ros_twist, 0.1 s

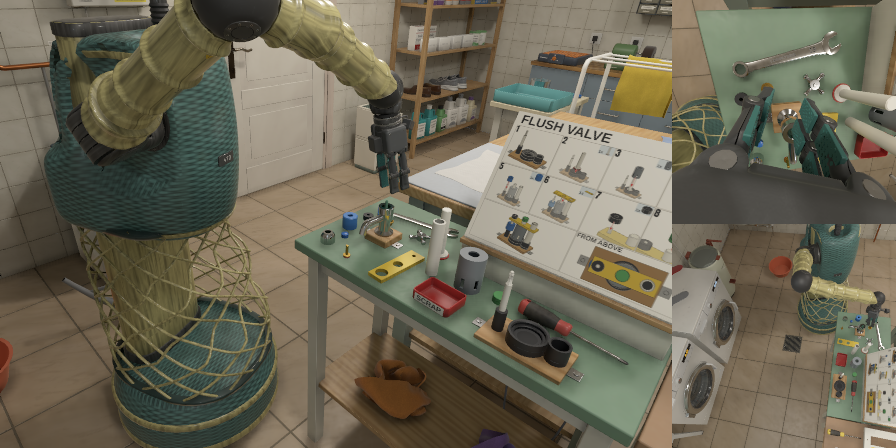R 616 121 142, 17 10 -98, 74 -67 7, 36. Camera 880 -894 587, -33 81 -48, 92 40 3

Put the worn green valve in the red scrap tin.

twist: {linear: {x: 0.037, y: -0.118, z: 0.005}, angular: {x: 0.36, y: -0.16, z: -0.89}}
gripper: {position: 0.036}
